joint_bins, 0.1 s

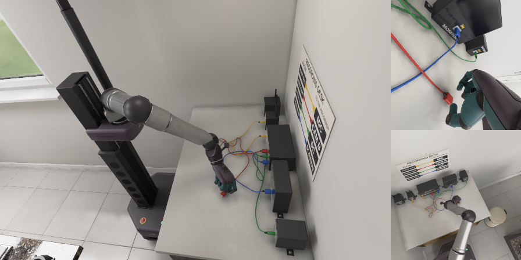R joints 40 73 36 87 64 -55 -91, 581 -250 29, -24 -35 -91, 83 -56 0, 19, tips 17 23 106, 17 70 108, 7 43 74, -10 40 66, -21 39 60. Torso joints 809. Base. Camera 694 -759 911, -24 70 -68, 97 16 -18

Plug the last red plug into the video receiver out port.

128 130 127 127 126 129 130 49 128 128 128 128 128 128 128 128 128 128 128 128 128 128 128 128 128 128 128
